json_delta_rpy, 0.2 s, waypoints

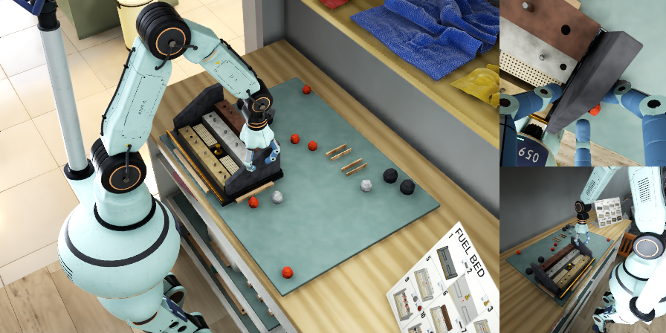R 377 -32 127, 0 4 -100, 0 -100 -4, 46, tips 0 -35 147, 25 15 146, -25 15 145. Base. Camera -273 -1142 1436, 34 61 -72, 85 -53 -5

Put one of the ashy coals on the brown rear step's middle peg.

{"arm": {"position": {"x": 1.7, "y": -10.1, "z": 28.1}, "rotation": {"roll": -0.2, "pitch": 0.0, "yaw": 0.2}, "grip": 0.40, "thumb": {"thumb_x": 0.0, "thumb_y": -1.8, "thumb_z": -0.2}, "index": {"index_x": 6.7, "index_y": 3.5, "index_z": 0.3}, "middle": {"middle_x": -6.7, "middle_y": 3.5, "middle_z": 0.3}}, "base": {"forward": 0.1, "left": 0.0, "turn_left": 0.0}}
